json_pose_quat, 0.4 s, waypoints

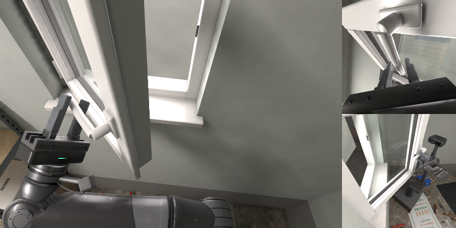R 462 176 1648, 39 -73 55, 0 -60 -80, 32. Camera 162 195 1943, 43 -43 -79, -64 -77 6
{"arm": {"position": [0.462, 0.176, 1.648], "rotation": [0.088, -0.181, 0.436, -0.877], "gripper": 0.032}}

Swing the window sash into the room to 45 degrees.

{"arm": {"position": [0.454, 0.194, 1.632], "rotation": [0.101, -0.203, 0.431, -0.873], "gripper": 0.040}}
